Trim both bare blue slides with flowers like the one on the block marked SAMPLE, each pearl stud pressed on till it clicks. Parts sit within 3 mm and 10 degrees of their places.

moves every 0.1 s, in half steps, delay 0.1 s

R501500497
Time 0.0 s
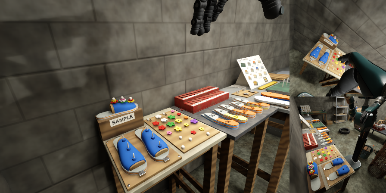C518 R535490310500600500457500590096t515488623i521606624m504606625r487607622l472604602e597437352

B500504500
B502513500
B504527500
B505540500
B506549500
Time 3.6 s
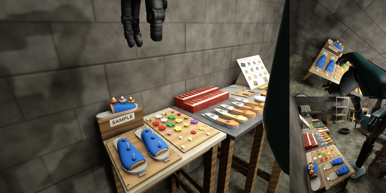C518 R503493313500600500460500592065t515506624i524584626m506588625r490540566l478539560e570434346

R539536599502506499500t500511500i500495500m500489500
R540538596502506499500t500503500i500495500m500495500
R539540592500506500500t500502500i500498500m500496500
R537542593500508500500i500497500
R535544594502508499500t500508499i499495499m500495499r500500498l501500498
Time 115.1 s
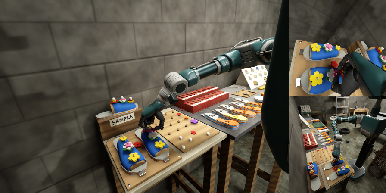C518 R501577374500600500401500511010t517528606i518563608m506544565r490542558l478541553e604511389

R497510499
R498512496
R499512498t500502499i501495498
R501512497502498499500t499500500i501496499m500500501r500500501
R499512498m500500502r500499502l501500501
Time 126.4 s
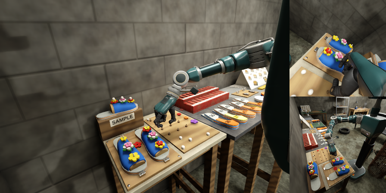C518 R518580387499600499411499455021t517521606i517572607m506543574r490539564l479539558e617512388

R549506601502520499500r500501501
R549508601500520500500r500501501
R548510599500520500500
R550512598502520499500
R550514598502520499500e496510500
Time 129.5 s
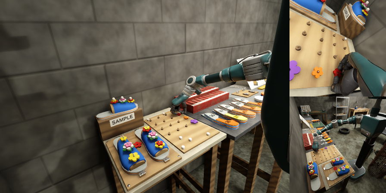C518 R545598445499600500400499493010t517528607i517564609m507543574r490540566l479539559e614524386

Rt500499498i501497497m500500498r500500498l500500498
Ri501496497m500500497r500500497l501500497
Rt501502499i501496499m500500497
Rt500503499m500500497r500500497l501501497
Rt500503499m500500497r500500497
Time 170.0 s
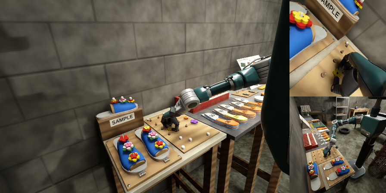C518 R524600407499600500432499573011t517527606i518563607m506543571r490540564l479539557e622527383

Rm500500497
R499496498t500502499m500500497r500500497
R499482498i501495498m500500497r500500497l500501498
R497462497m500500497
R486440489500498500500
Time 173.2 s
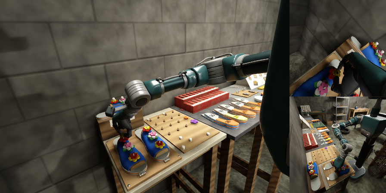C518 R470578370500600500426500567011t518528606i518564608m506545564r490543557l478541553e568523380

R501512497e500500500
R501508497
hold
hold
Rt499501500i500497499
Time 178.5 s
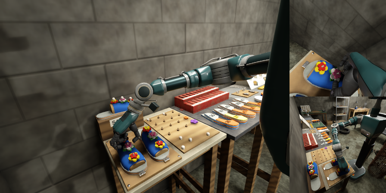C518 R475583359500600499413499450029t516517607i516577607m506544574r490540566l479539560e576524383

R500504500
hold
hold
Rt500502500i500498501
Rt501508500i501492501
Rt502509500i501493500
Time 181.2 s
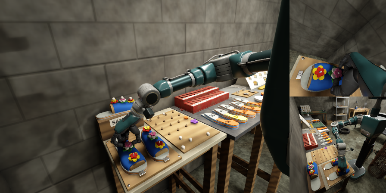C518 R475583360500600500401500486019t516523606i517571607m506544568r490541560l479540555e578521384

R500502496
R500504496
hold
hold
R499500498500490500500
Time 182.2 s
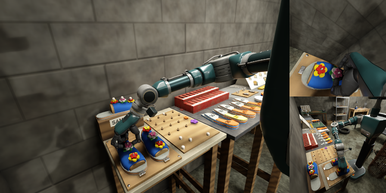C518 R475584359500600499405499468019t516523606i517571607m506544568r490541560l479540555e577521384

R500500496500480500500
hold
hold
Ri500498500
Rt500501500i500499500
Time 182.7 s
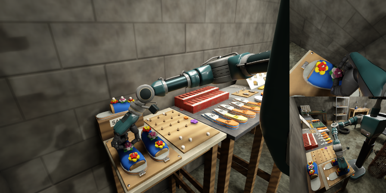C518 R475584359499600499411499455019t516523606i517571607m506544568r490541560l479540555e576523383

R499500498t500499500i500501500
Rt500498500
Rt500497500i500503500
Rt500497500i500503500
Rt499495501i499505500m500500503r500500502l500500502
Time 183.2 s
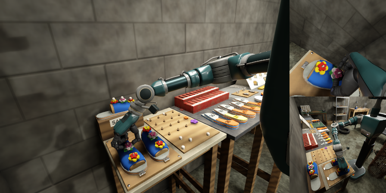C518 R475584359500600499411499455022t516521606i517572607m506544568r490541560l479540555e576523383

Rm500500505r500500503
Rm500500505r500501503l500500503
Rt500499500m500500504r500500502
Rr500500502
Rl500499501
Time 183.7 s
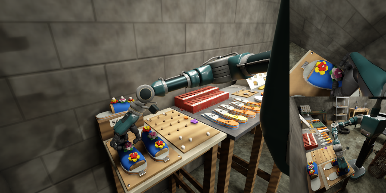C518 R475584359500600499411499455029t516516607i516577607m506544573r490541564l478540558e576523383

Rr500500502
R499498498
R499494498r500499501l501500501
R499488498
R501480497
R501468497
R499456498
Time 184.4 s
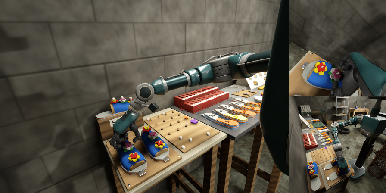C518 R475582359500600499411499455029t516516607i516577607m506544574r490540566l479540559e576522384

R498442496e499466507
R498436496e499462507
R499452498
hold
R499498498
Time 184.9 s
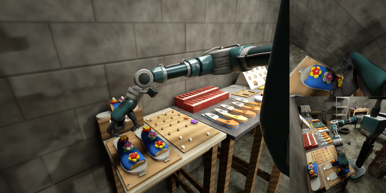C518 R475569359499600499411499455029t516516607i516577607m506544574r490540566l479540559e577514385

hold
R498500496
Rt501499503i500503505
Rt502492511i498511513
Rt502483516i499521516
Rt496476513i500522511
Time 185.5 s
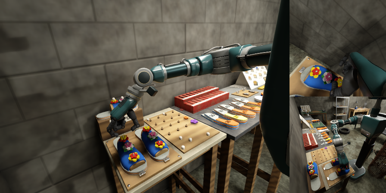C518 R475568359500600499411499455033t517514611i515582614m506544574r490540566l479540559e577514385

Rt498481506i501513504
Rt499488500i501507499
Rt500495499
Ri500502499
Rt499502501i500499501
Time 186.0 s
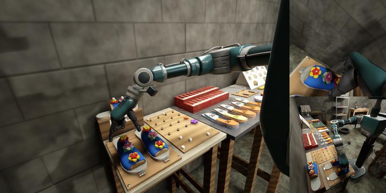C518 R475569359500600499411499455070t516489623i515605624m506544574r490540566l479540559e577514385

R511496500500504500500t500510501i500487502
R527494501500510500500t500512501i500482502
R548494505500516500500t500513501
R562498507500520500500i500489500
R568502510500522500500t500504499i500488500
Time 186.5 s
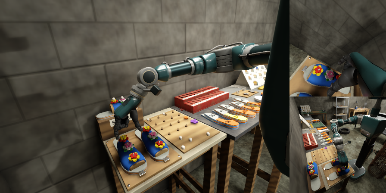C518 R480568360500600499408499460052t515499625i515589625m506544574r490540566l479540559e582513387

R569506509500522500500t500502498i500488500e570488511
R569508509499522498500t500507499i500488500
R569510509500522500500t500510500i500488500
R568514510502522499500t500511500i500495500
R567514508501524497500t500511500i500494500
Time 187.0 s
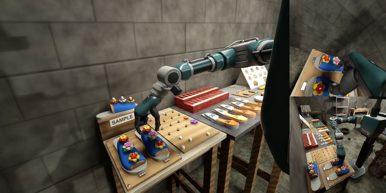C518 R498569363499600499402499479033t515510624i515572626m506544574r490540566l479540559e601511389

R567516508499524498500t500510500
R567518508499522498500t500511500
R567522508500522500500t500501499i500496499
R565524508502522499500t500505499i500492498m500500498r500501498l500500499e568506485
R564530507502522499500t500504500i499500500m500500501r499500500l500499500
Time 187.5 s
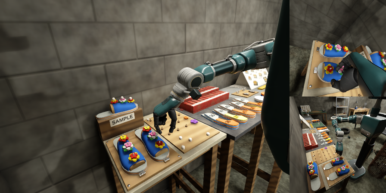C518 R515574366499600500400499499015t515524624i515566626m506544574r490540566l479540559e619513387

R560532508499522498500t500504500i500498500m500500501
R555540506499522498500t501507499i501496499m500500498r500500498l500500498
R546548506500522500500t500499500i500501500m500501500r500500501l500500501
R531552501502520499500t500500501i500504501m500500501l500500501
R515546500502514499500i499505501m500500502r500500502
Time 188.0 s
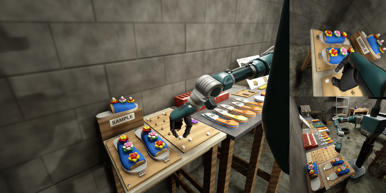C518 R530583369499600500402499519007t516530624i516560624m506544572r490540564l479539558e634518382

R504530498
R499514498
R498504496500500500500
Ri500501500
hold
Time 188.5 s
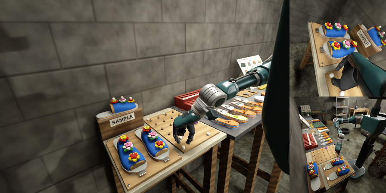C518 R532590369500600500403500525011t515528625i515565625m506544574r490540566l479539560e635523380

R499498498
hold
R499498498
hold
R499498498
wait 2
R498510496
R498520496
R498526496
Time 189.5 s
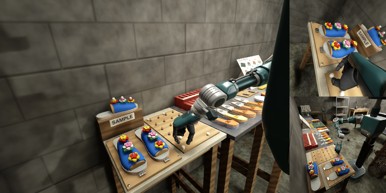C518 R532591369499600500403500525012t515528625i515566625m506544574r490540566l479539560e635523380

R498524496
R498516496
R499510498
hold
hold
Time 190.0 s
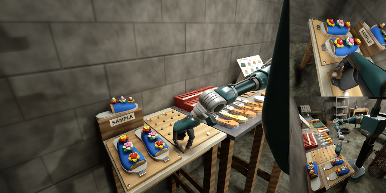C518 R532596369500600500403500525012t515528625i515566625m506544574r490540566l479539560e634526379

hold
Rt500507499i500496500
hold
Ri500495500
Rt500504500i500495500
Rt500503500i501495500
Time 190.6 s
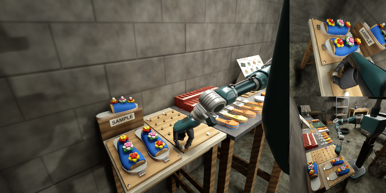C518 R532596369499600500403499525004t515534624i515562626m506544574r490540566l479539560e635526379

Rt500501499i500498499
Rt500505498i501494498m500500498r500500498l500500498
Rt501510496i502490496m500500497r500500497l501500497
Rt501511497
Rt501511497i501490497m500500497r500500497l501501497
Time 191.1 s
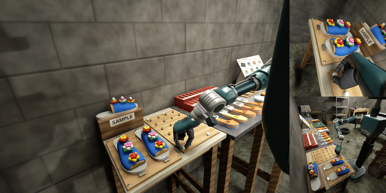C518 R532596369499600500403499525001t515535624i516559625m506544572r490540564l479539558e635526379

Ri501491497m500500497r500500497
Rm500500497l501500498
Rt502510497m500500497r500500497l500500498
hold
Rm500500497r500501497l500500498
R498502496
Rm500500497r500501498l500501498
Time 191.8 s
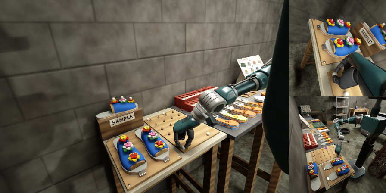C518 R532596369499600500403499525001t515535624i516559625m507544567r490540559l479540553e635526379

hold
Rm500501497r499501499
hold
R499498498r500501499l500501499
R498480496
R496458495500502500500e499474507
R482434493500504500500r499502499
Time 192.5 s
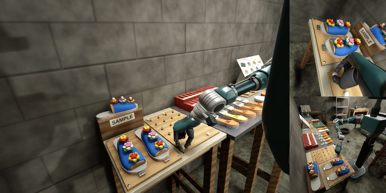C518 R532594369499600500403500525002t515535624i516559625m507545563r490542556l478541551e635526380

R460422489500506500500
R434424483499508498500
R414434479499508498500
R406454476502508499500e394490527
R413472477502508499500
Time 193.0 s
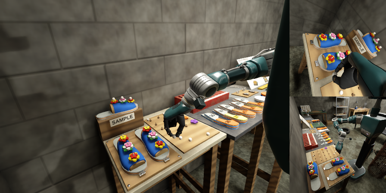C518 R520577366500600499405500531001t515535624i516559625m507545563r489543556l478542551e622520385

R440498483
R469518490
R491520495501502502500
hold
hold
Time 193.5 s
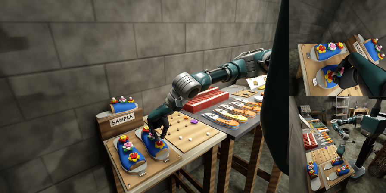C518 R507577363500600500406500534001t515535624i516559625m507545563r489543556l478542551e607522387

hold
hold
R497506499
R497510499
R499512498t503510497
R499512498
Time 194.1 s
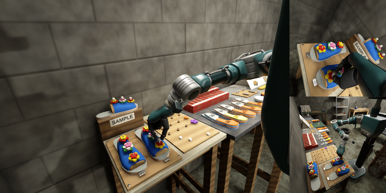C518 R507578363500600500406500535001t515535624i516559625m507545563r489543556l478542551e607523387

R499512498
R498512496
R498510496
hold
R499498498
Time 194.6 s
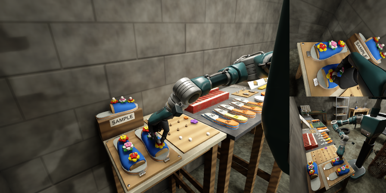C518 R507580363500600500406500535002t516535624i516559625m507545563r489543556l478542551e607524387

hold
hold
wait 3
R498504496t502520492i503482493m500500501r500499501l501500501
R498508496t503532485i505471486
R498512496t504536481i506467482
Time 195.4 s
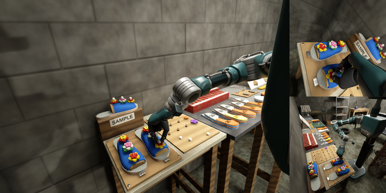C518 R507580363500600500406500535001t517535624i516559625m507545563r490543556l478542551e607524387

R498516496
R499522498499500498500i506467482m500500499r500501499l500500499
R499526498
R497500499500500500500i507467481
R499500498499500498500
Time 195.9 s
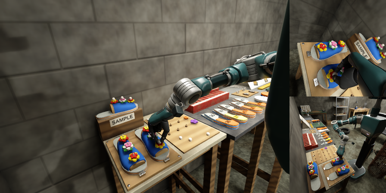C518 R507581363499600500406499535000t515536623i516558625m507545563r490543556l478542551e607525386

hold
Rt504531485i506475486
Rt503524489i504479489m500500501
Rt502519492i503483492r500500501l500500501
Rt501513495i502488495m500500502r500499501
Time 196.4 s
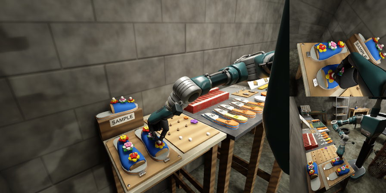C518 R507579363499600500406499535000t516539623i517553623m507545563r490543556l478542551e607524387

R500506496t500506498i500495498m500500501
R500500496t499500500i499500500m500500499r500500499l500500499
R499498498t501500500i500501500
R499496498t501499500i500502500
R501490497t500499500i499502500
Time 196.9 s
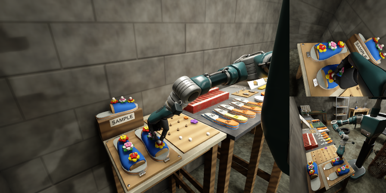C518 R507579363500600499406500535000t515537623i517555624m507545563r490543556l478542551e607524387

R502482499t500497499i499503500
R519482513500502500500t500495500i499504500m500499503r500499502l501500501
R543488533500504500500t500495501i499505501m500497504r500498506l501499503
R564498551500504500500t500496501i499505501m500499507r500500505l501497505
R574508559500504500500m500500504r500499503l501498506e588476487
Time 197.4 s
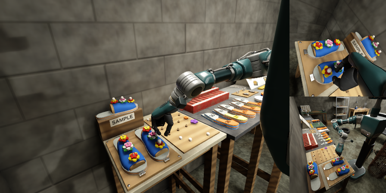C518 R512576368500600500407500536004t515532623i516560624m507543566r490541559l478541553e612522387

R577520560499506498500t500499501i500503501m500500503r500500502l500499503e588484481
R574528559499506498500m499500502r500500503l500500502e584490476
R564538551499506498500r500500502l500500502e566502475
R551546541502504499500m500500502r500500502e548506479
R532548523502504499500m500500502r500500502l501500502e528512485
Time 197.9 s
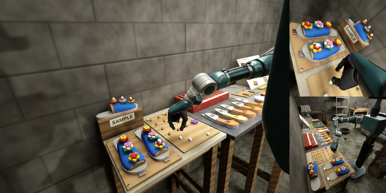C518 R531583383500600499409501541008t515530625i516564625m506543570r490541563l478539558e633519382

R515542509t500499500m500500502
R504528500t500498500i499502500m500500502r500500501
Rr500499501
Rm500501502
hold
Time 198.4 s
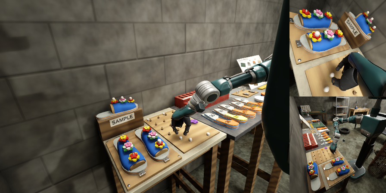C518 R534590385500600500409501542011t515528625i515566626m506543574r490540566l479539559e637522380

hold
R497508497
R495518498
R497524497
R499522498
R501516497
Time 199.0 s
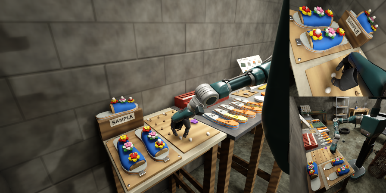C518 R533593386500600500409501542011t515528625i515566626m506544574r490540566l479539559e636523380

R499510498
hold
hold
hold
Rt500506500i501494500
hold
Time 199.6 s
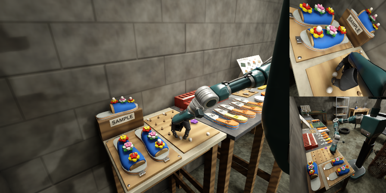C518 R533596386500600500409501542011t515528625i515566626m506544574r490540566l479539559e636525379

Rt500506500i501494500
Rt500505500i500494500
Rt500501499i500498499
Rt500505498i500494498m500500499
Rt501510496i502491496m500500497r500500497l500500498
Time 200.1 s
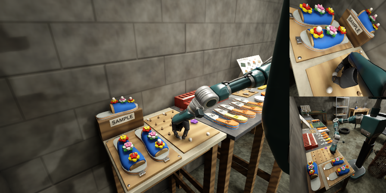C518 R533595386500600500409501542003t515533625i516560626m506544574r490540566l479539559e636525379

Rt501513496i502489496
Rm500500497r500500497l501500497
Rm500500497r500500497l501501497
Rm500500497
Rm500500497r500500497l500500498
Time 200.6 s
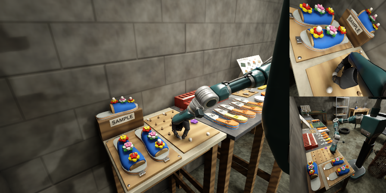C518 R533595386500600500409501542001t515535624i516559625m506544570r490540562l479540556e636525379

Rm500500497r500500497l500500498
R498488496
R498470496m500500497r500501497l500501498
R487448490
R470432476500498500500t502511497m500500497l500501498
R445430461500496500500e456478524
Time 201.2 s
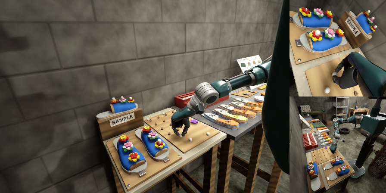C518 R533590385500600500409500542001t515535624i516559625m507544565r490541557l479540552e636522380

R426440447500496500500m500501498r499501499l500501499e431486528
R413454438500496500500e412496528
R409464433500496500500e401502524
R408472431500496500500r500502499
R407478432500496500500
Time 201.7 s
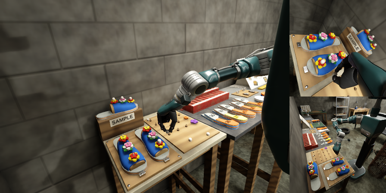C518 R515576372500600499408500539002t515535624i516559625m507545563r490542556l478542551e617520386

R406484430501496502500
R406490430501496502500e386506494
R409494433
R416500439500496500500
R435510452
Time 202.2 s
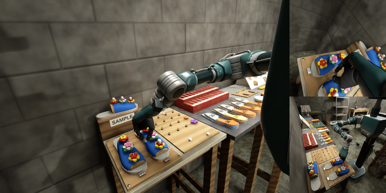C518 R491573355500600500407500536002t515535624i516559625m507545563r490543556l478542551e588522386

R462522469
R485522485
R496514495
hold
hold
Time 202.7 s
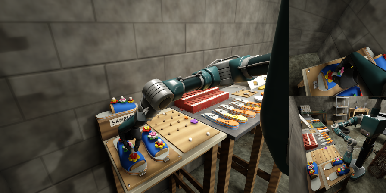C518 R482576349500600499406500535002t515535624i516559625m507545563r490543556l478542551e578526383

hold
R500502496
R501506497
R501510497
R501512497
R501512497
